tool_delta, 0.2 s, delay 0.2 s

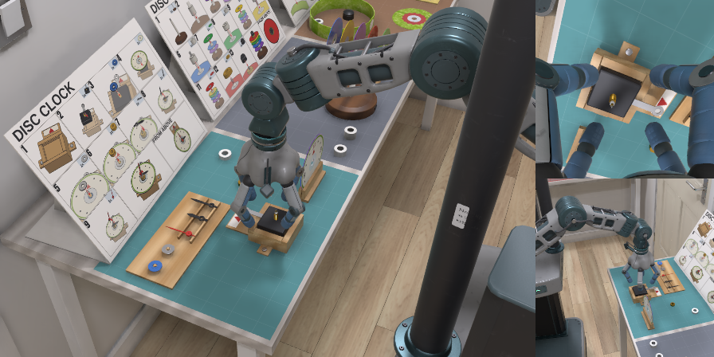R -4 840 833, -1 100 1, -69 -1 73, 76, tips 0 -48 157, 47 0 157, 0 47 157, -47 0 157. Base. Camera 920, 0 68 73, 100 1 0

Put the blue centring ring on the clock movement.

R539515493500500510499t500500500m500500500r500500500 B500500500
